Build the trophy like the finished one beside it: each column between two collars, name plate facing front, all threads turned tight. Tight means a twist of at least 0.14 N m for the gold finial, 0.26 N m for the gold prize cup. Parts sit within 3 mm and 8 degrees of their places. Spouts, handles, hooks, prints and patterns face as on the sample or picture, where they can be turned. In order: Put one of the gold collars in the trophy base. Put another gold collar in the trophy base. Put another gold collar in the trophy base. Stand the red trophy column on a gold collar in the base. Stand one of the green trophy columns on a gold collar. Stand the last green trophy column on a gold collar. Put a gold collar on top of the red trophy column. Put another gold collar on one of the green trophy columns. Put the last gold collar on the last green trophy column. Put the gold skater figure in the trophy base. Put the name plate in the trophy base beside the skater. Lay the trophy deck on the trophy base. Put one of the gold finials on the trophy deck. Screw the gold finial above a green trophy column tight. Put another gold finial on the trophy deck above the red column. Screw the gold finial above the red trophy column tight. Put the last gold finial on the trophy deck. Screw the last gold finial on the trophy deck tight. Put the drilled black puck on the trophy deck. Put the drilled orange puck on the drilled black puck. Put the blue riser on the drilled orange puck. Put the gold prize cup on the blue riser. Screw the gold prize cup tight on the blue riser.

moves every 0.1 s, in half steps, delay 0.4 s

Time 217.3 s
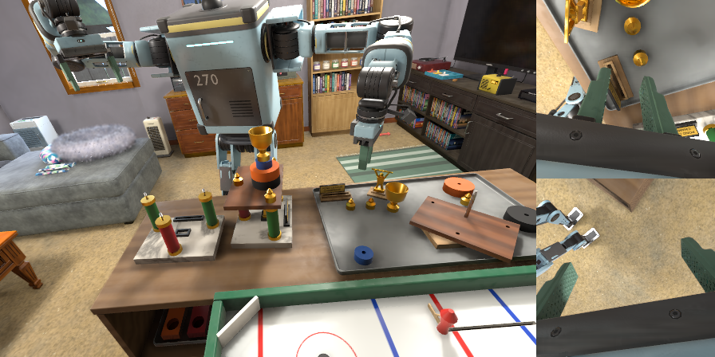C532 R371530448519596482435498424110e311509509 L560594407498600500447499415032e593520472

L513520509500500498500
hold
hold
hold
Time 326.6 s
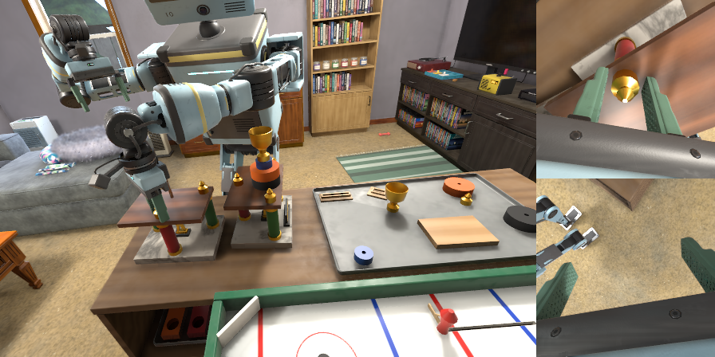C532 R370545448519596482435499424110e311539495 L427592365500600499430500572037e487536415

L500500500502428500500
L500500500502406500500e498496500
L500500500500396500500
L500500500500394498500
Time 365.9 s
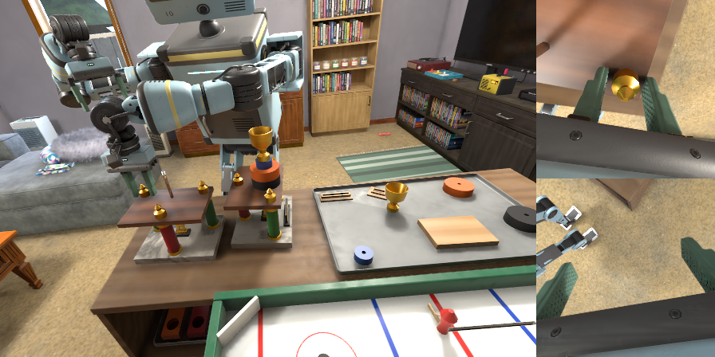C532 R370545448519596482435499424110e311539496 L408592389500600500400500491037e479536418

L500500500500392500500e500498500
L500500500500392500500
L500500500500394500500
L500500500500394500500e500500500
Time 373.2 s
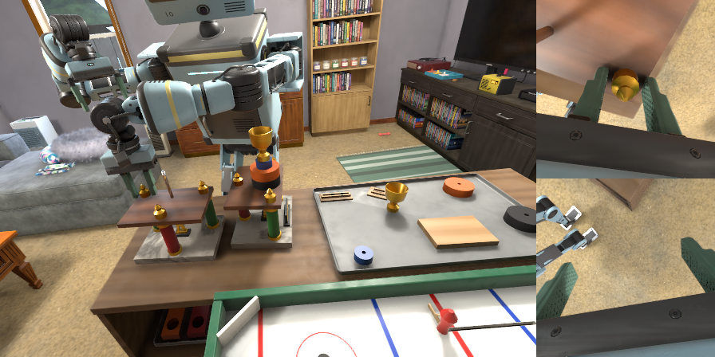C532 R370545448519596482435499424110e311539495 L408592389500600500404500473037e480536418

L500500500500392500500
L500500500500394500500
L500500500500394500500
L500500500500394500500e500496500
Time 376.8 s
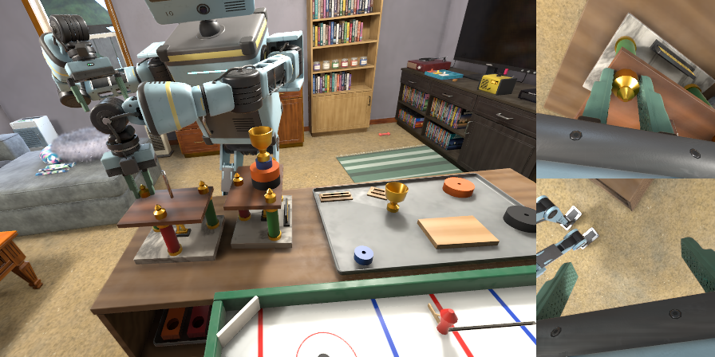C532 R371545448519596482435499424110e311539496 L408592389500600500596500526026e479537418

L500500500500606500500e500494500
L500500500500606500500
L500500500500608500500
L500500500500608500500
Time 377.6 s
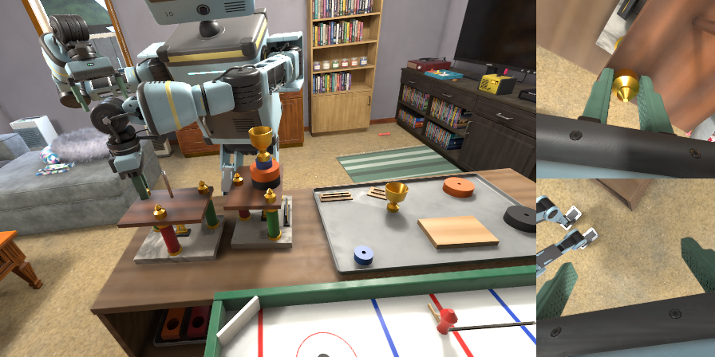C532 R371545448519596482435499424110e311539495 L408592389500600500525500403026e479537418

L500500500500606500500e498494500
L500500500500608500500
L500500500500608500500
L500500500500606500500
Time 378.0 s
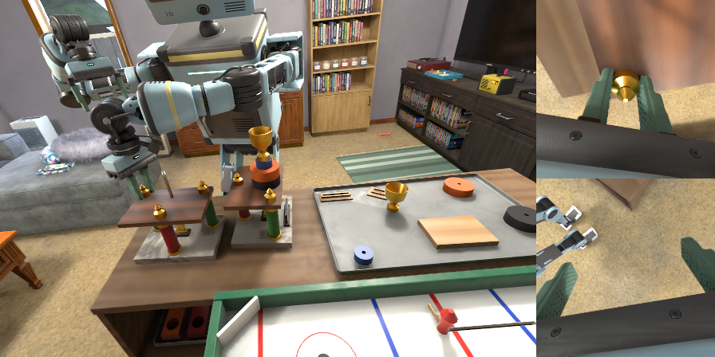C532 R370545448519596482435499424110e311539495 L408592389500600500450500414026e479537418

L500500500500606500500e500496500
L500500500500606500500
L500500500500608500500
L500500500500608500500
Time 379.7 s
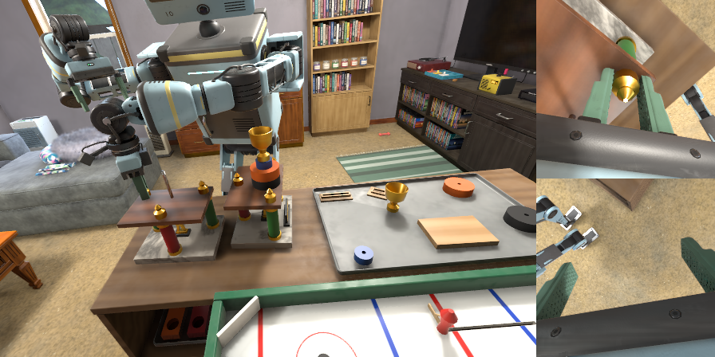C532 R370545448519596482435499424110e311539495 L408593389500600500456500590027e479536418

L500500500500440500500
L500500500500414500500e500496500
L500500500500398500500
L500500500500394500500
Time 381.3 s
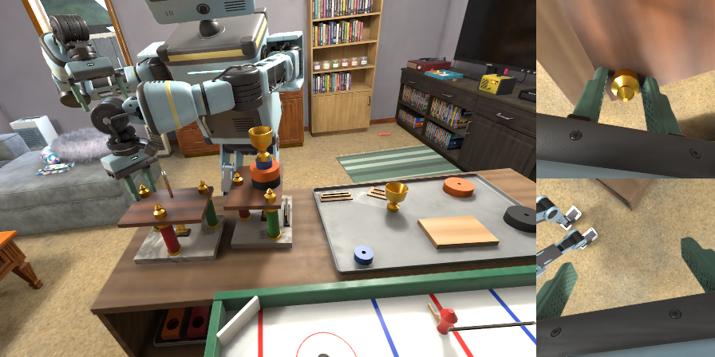C532 R371545448519596482435499424110e311539496 L408592389500600499452499412037e479536418

L500500500500392500500e500500500
L500500502500392500500
L500500500500394500500
L500500500500394500500e502500500
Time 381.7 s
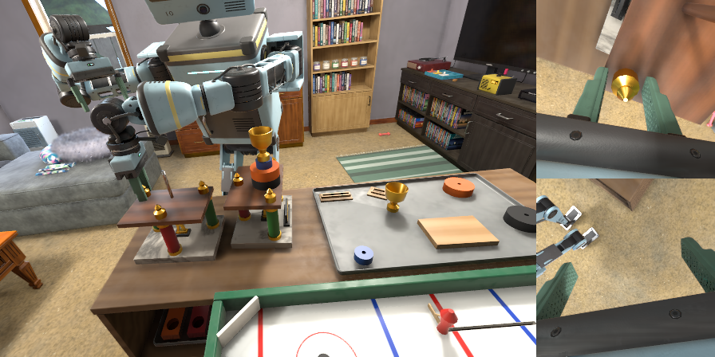C532 R370545448519596482435499424110e311539496 L408592389500600500528500404037e479536418

L500500500500394500500
L500500500500392500500
L500500500500392500500e502500500
L500500500500394500500
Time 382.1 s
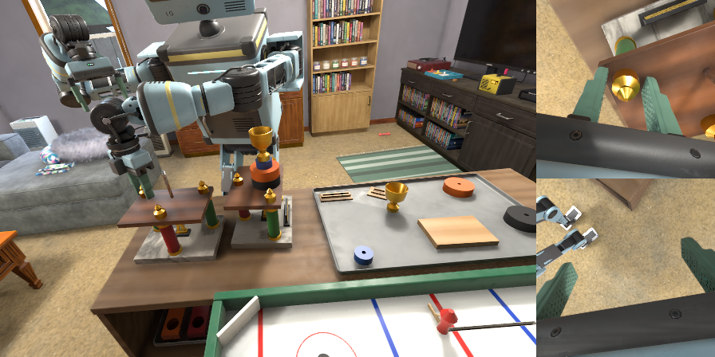C532 R370545448519596482435499424110e311539496 L408592389500600500588500453037e479537418

L500500500500406500500
L500500500500426500500
L500500500500452500500
hold
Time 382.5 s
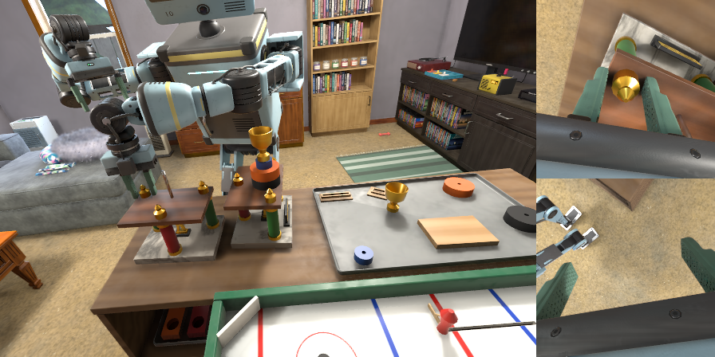C532 R370545448519596482435499424110e311539495 L408593389500600500595500530037e479537418

hold
hold
L500500500500500500487
hold
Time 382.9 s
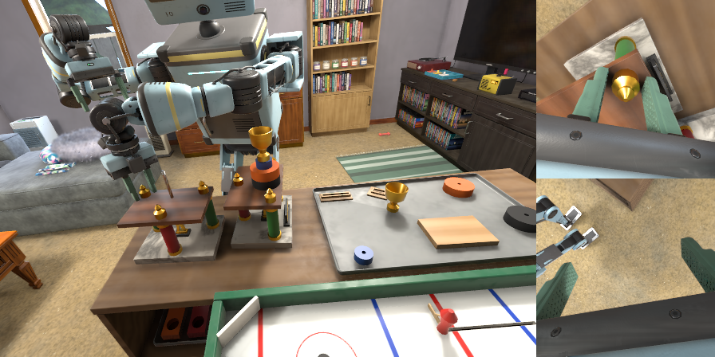C532 R370545448519596482435499424110e311539495 L408592389500600500565500576037e479538418

hold
hold
L500500500500512500500e502492500
L502500500500532500500
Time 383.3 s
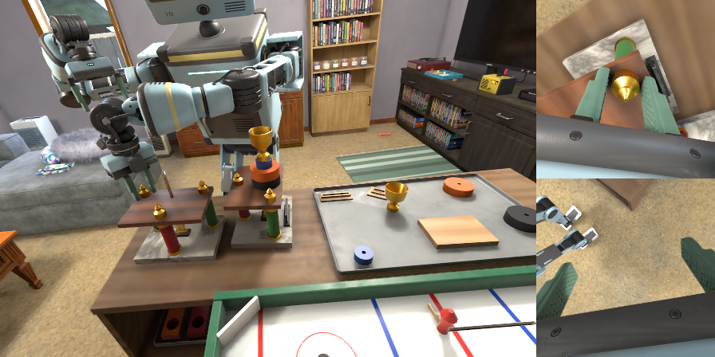C532 R371545448519596482435499424110e311539495 L407593389500600500564500577028e479538418

L502500498500558500500
L500500498500582500500
L500500498500598500500
L500500498500604500500e502494500
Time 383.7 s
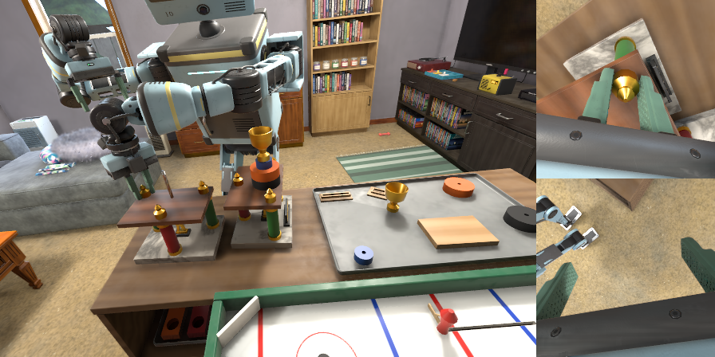C532 R370545448519596482435499424110e311539495 L408593389500600500569500573026e479537418

L500500498500604500500
L500500498500604500500
L500500500500604500497
L500500500500604500500e502496500
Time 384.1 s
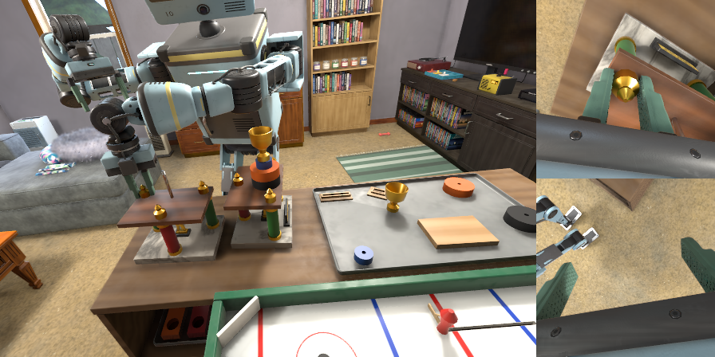C532 R371545448519596482435499424110e311539495 L408593389500600500598500519026e479537418

L500500500500606500500
L500500500500606500500
L502500500500606500500
L502500500500606500500e500494498
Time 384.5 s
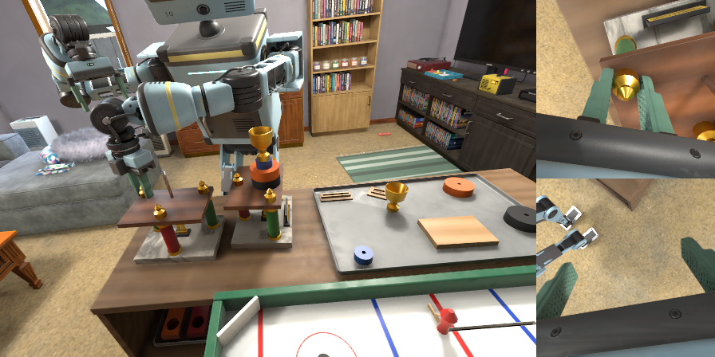C532 R370545448519596482435499424110e311539495 L408593389500600500584500446027e479537418

L502500500500606500500
L500500500500606500500
L500500500500606500500
L500500500500606500500e498496500
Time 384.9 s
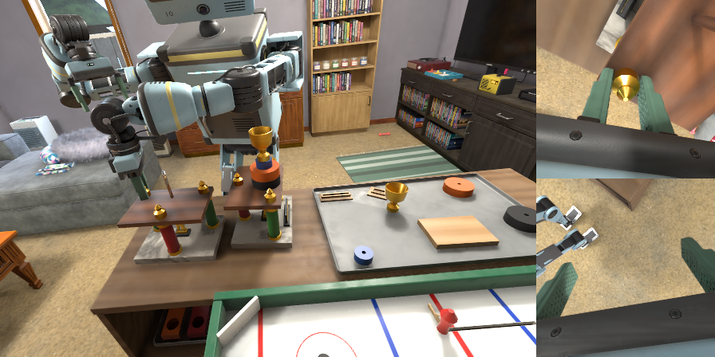C532 R370545448519596482435499424110e311539495 L407593389500600500523500403027e479537418

L500500500500606500500
L500500500500606500500
L500500500500604500500
L500500500500606500500e500496500
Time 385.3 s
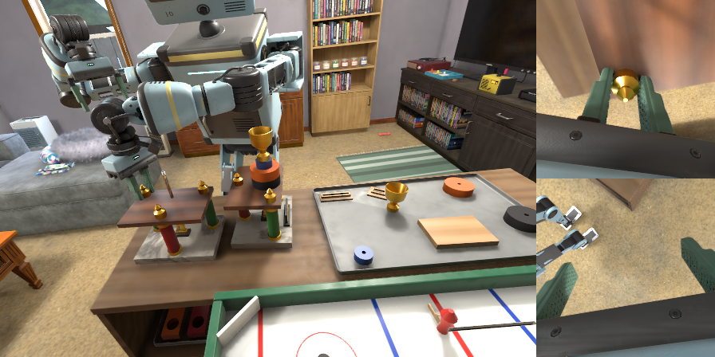C532 R370545448519596482435499424110e311539495 L408593389500600500449500414027e479537418

L500500502500606500500
L500500500500606500500
L500500500500594500500
L500500500500574500500
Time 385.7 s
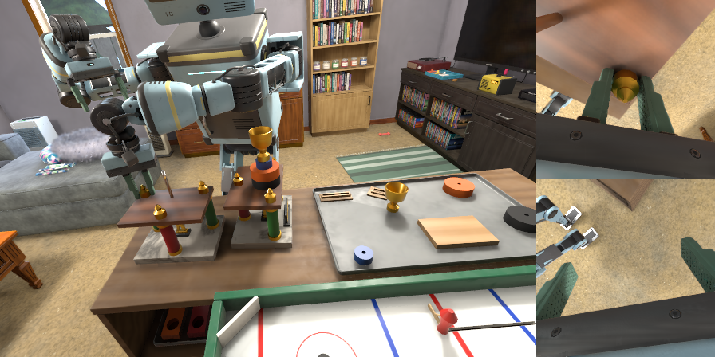C532 R370545448519596482435499424110e311539495 L408593389500600500404500473027e479537418

L500500500500548500500e502494500
hold
L500500500500506500500
hold
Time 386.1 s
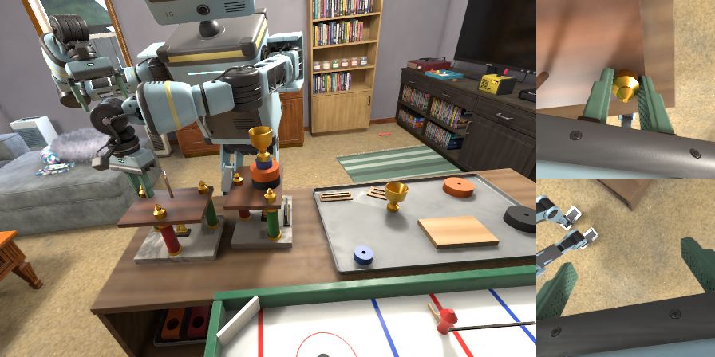C532 R370545448519596482435499424110e311539495 L408593389500600500410500543027e479537418

hold
L500500500500502500494
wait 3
L500500500500506500500
L500500500500512500500
L500500500500518500500
L500500500500520500500
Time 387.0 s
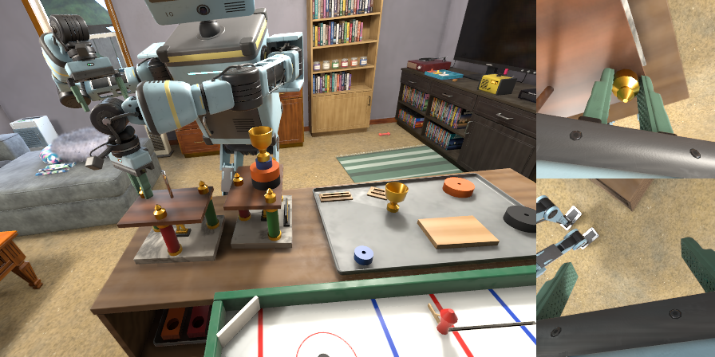C532 R371545448519596482435499424110e311539495 L408593389500600500417500555026e479536418

L500500500500516500500
hold
hold
L502500500500504500511
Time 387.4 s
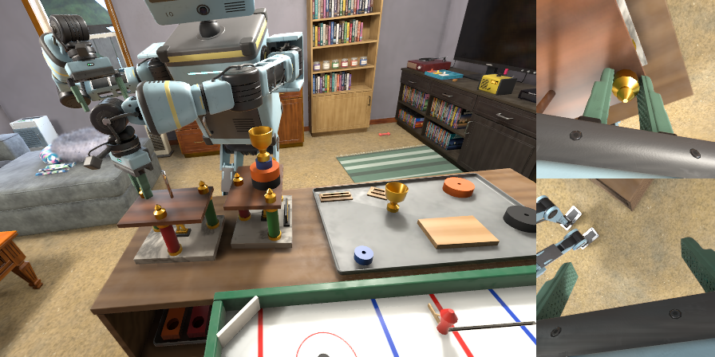C532 R370545448519596482435499424110e311539495 L407593389500600500421500561026e479536418

hold
hold
hold
L500496500
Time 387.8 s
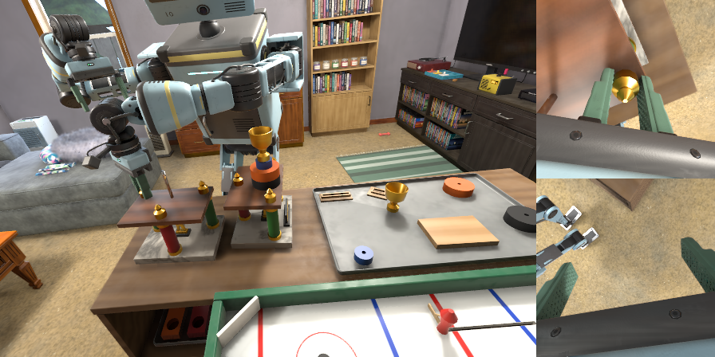C532 R370545448519596482435499424110e311539495 L407593389500600500424500565026e479536418

L500480500
L500456500
L502430500500498500500
L510414497498496500500
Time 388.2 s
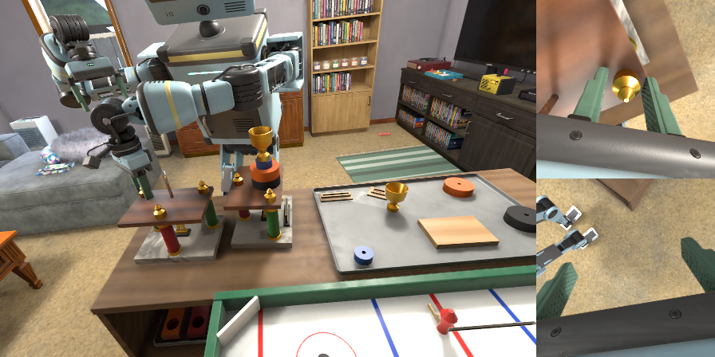C532 R371545448519596482435499424110e311539495 L408592389500600500425500566037e479536418

L533414489498492502500e535450489
L560426479498486504500e562456479
L585448469496478504500e587472476
L597468467496474504500e600484479
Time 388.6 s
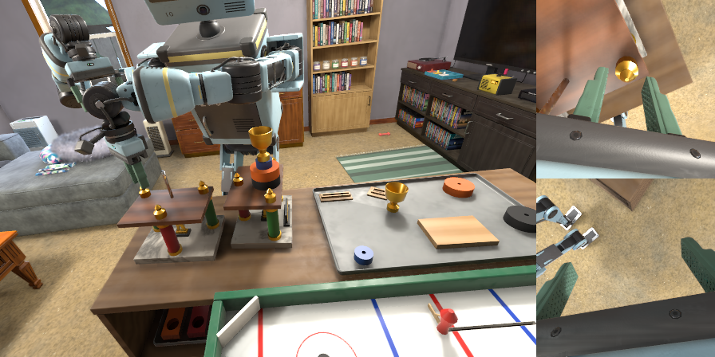C532 R370545448519596482435499424110e311539495 L408581389500600500424500565037e480532417

L599478467494474503500
L601484467494474503540
L603488469494474503540
L605490469494474503540
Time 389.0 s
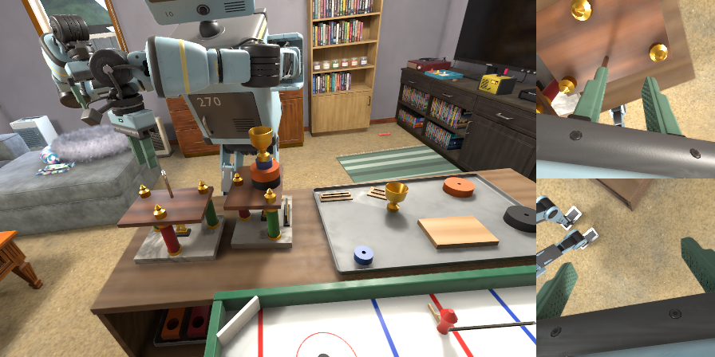C532 R371545448519596482435499424110e311539495 L422567384498600497417500555037e492523414

L605492471494474501532e594498508
L605496473494474501500e591494514
L604498477494474501500
L606500479494472501500
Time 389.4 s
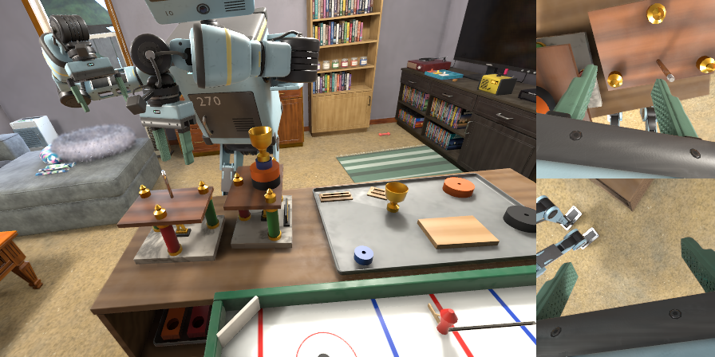C532 R370545448519596482435499424110e311539496 L444564377496600491407500538066e514522411

L608506480494472499500
L608508482492472499500
L608512486492474499500e577506535
L610514488492474499500e575508539
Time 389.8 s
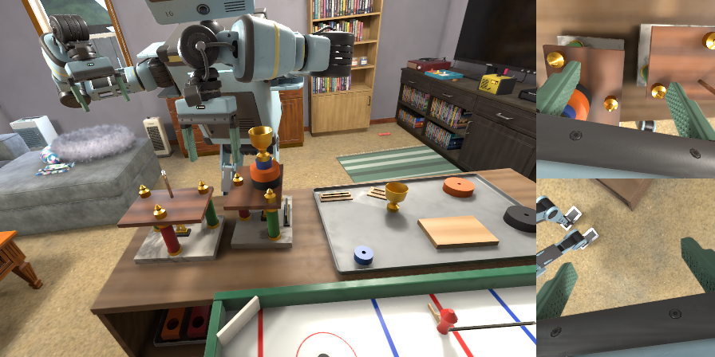C532 R370545448519596482435499424110e311539496 L467563372496599485402499519090e534522414

L608516488492472499500e570508542
L607520490492472499500
L607524494494474499500
L607528496494474497500
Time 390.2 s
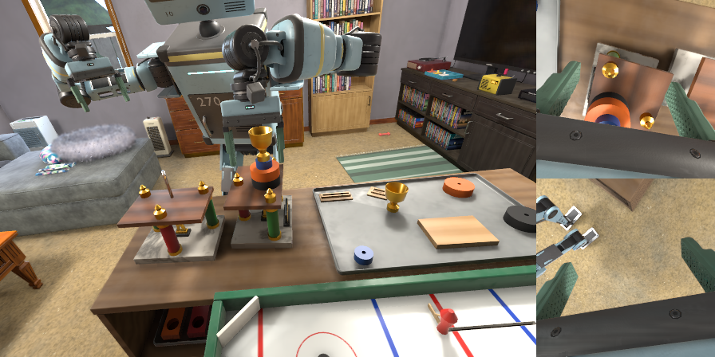C532 R370545448519596482435499424110e311539495 L490565368500598479400500499090e552524421

L607528498492474497500
L606532499492474497500
L606534501492474497500
L604536505494474497500
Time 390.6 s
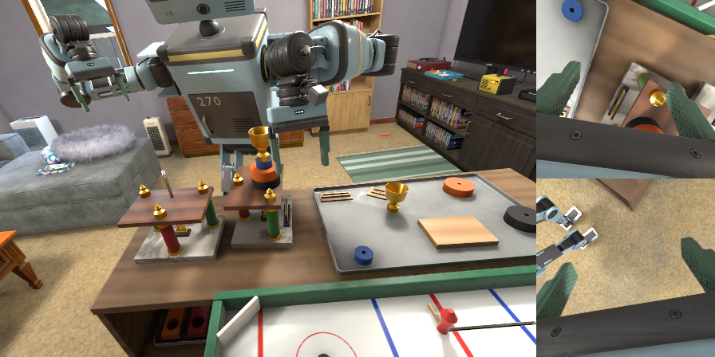C532 R370545448519596482435499424110e311539496 L514570366505597475402499478090e566527430

L604538505494474495500
L604538505494474495500
L604538505492474495500
L604536505492474495500
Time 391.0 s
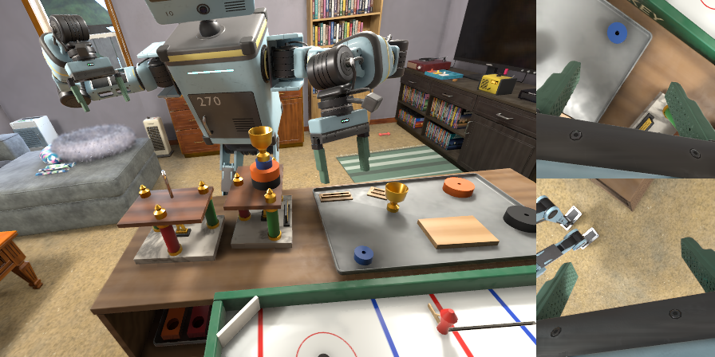C532 R371545448519596482435499424110e311539496 L537577367512595471408500460090e577531441

L604538505494474495500
L604538507494474495500
L604538507494474495500
L604538507494474495500
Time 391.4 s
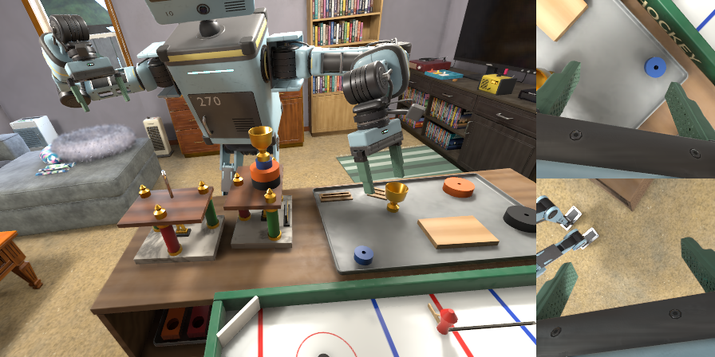C532 R370545448519596482435499424110e311539496 L559585368521593470418500443090e584534451

L604538505495474493500
L604538507495474493500
L604538507497476494500
L604536507497476494500
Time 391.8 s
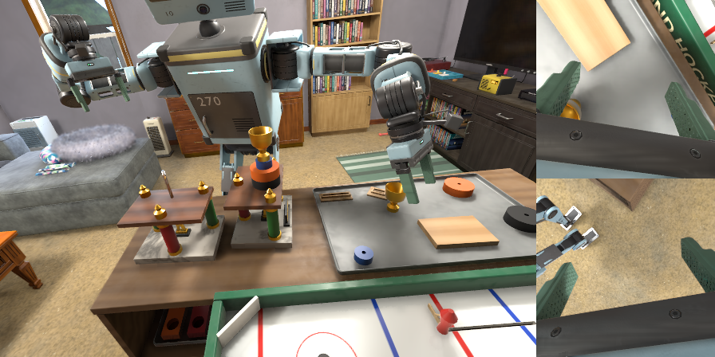C532 R370545448519596482435499424110e311539496 L582593369530591471431500428090e588535458

L602536507497474494500e495502488
L602538507497474494500
L598534507495476493500
L590532508497478494500
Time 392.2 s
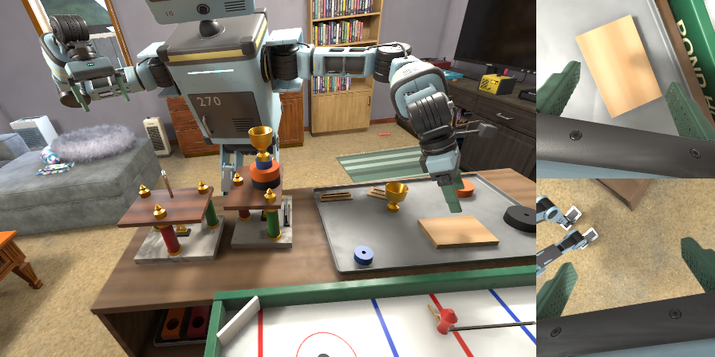C532 R370545448519596482435499424110e311539496 L605601371539589475445500416090e589536460

L570524506499482494500
L548518504498488496500
L524510502
L506502499500498498500
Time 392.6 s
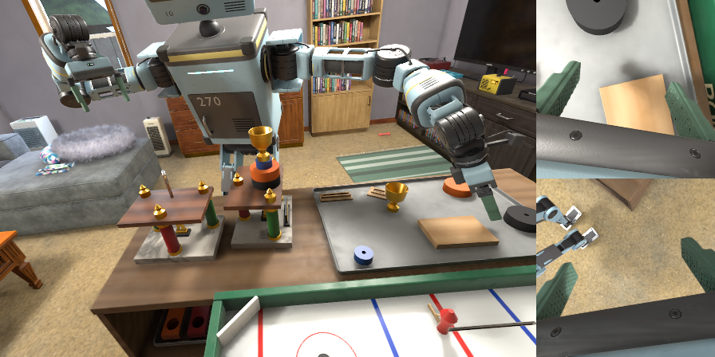C532 R370545448519596482435499424110e311539496 L626609373547586480462500407090e587538457

hold
hold
hold
B498505500
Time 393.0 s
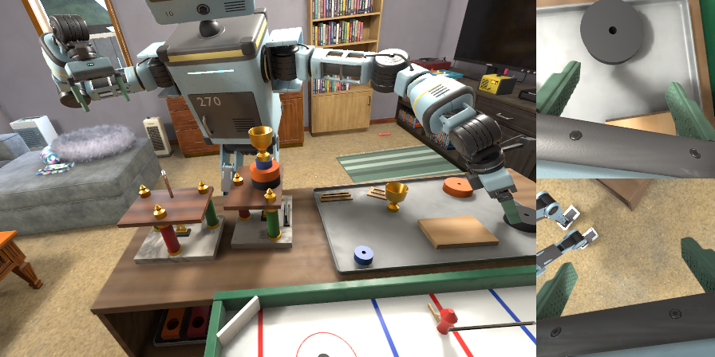C532 R371545448519596482435499424110e311539495 L635612374550585483469499405090e585541452

B496513500
B494521500
B492526500
L504504500 B491527500
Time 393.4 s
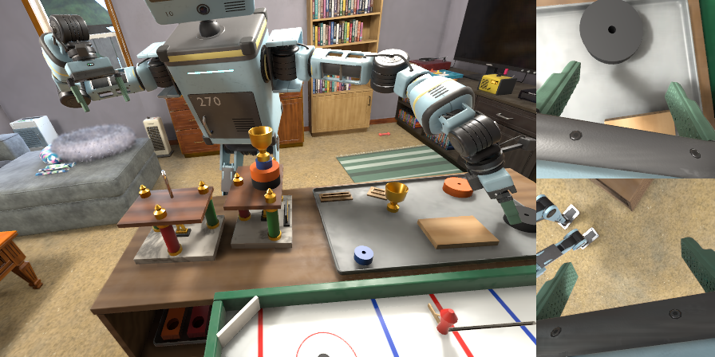C532 R371545448519596482435499424110e311539495 L635612373551585484469500405090e584541452

B492524500
B495517500
hold
hold
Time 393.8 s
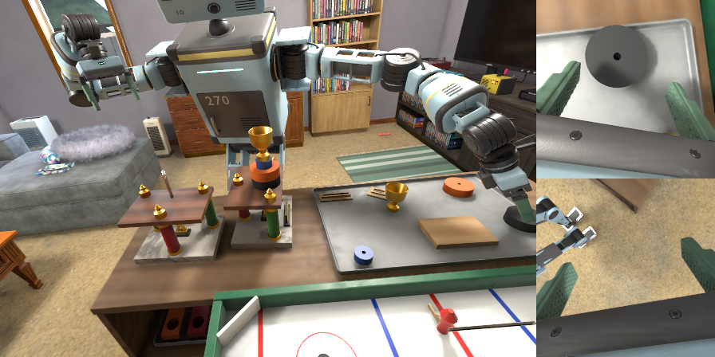C532 R380545449519596482435499424110e319539496 L645612374551585484469500405090e592541452

hold
hold
hold
hold
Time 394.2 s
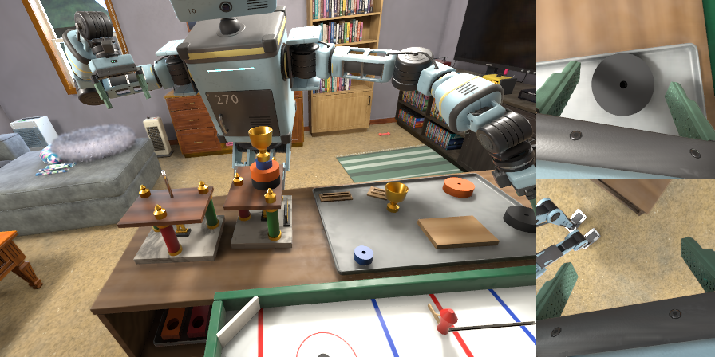C532 R387545449519597482435499424110e327539497 L652613375551585484469500405090e601541453

hold
hold
hold
hold
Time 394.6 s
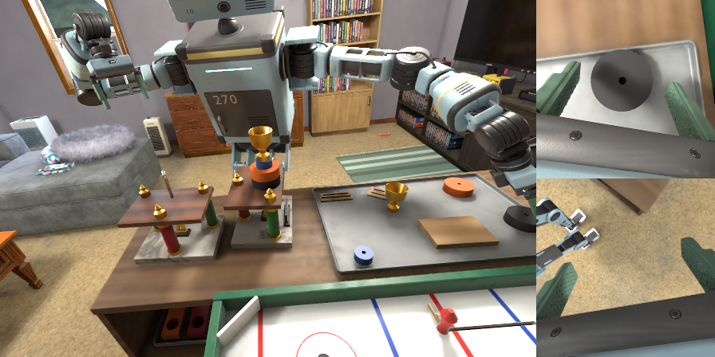C532 R386545449519596482435499424110e327539497 L651612375551585484469500405090e600541453

L504512498
L508526499
L508538499
L504544498
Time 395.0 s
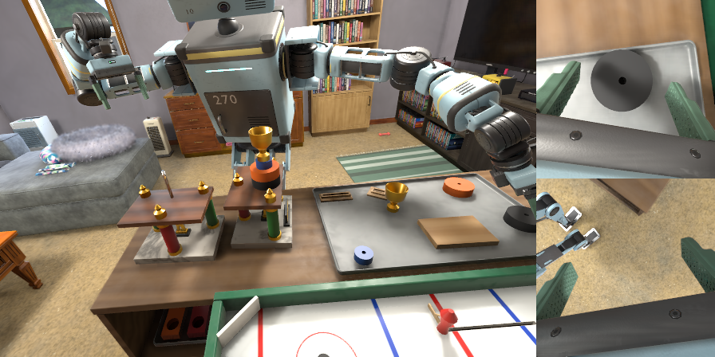C532 R386545449519596482435499424110e327539497 L651612375551585484469500405090e600541453

L502540500
L500530500
L500516500
hold
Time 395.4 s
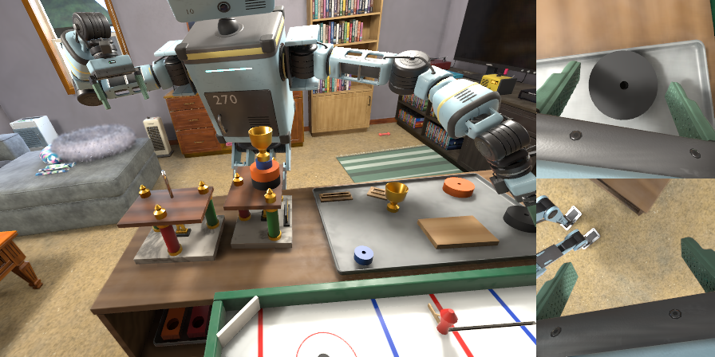C532 R386545449519596482435499424110e327539497 L652618374551585484469500405090e598543451

hold
L500500500500500500479
L500502500
hold
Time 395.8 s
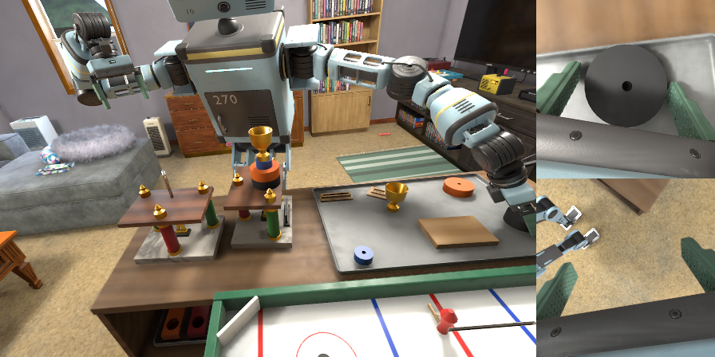C532 R386545449519596482435499424110e327539497 L652624374551585484469500405090e596547448

hold
hold
hold
L482492496500504500500
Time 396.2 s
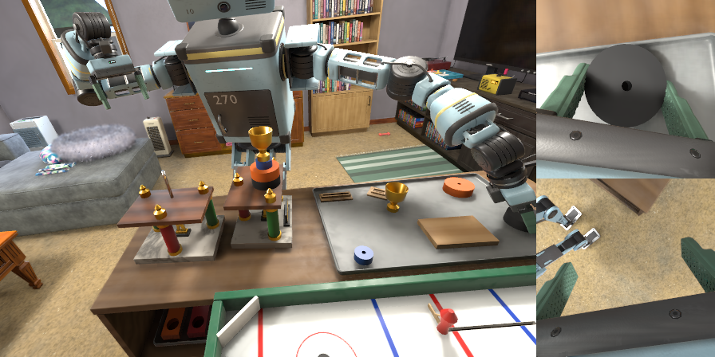C532 R386545449519596482435499424110e327539497 L652624374551585484469500405072e596547448

L461482492500506500500
L439470488500510500500
L421460485500514500500
L409454484500518500500
L405454483500518500500
